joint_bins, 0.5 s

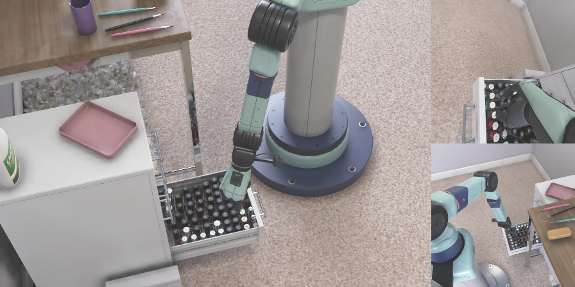R joints 36 110 -8 64 -12 -17 14, 365 -306 248, -24 9 -97, 79 -56 -24, 1, tips 17 39 125, 21 77 126, 5 32 84, -8 27 80, -18 31 90. Camera 1431 -484 1820, -63 7 -77, 16 99 -5

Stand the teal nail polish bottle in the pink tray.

122 133 123 123 141 128 130 3 128 128 128 128 128 128 128 131 123 127 130 122 128 127 123
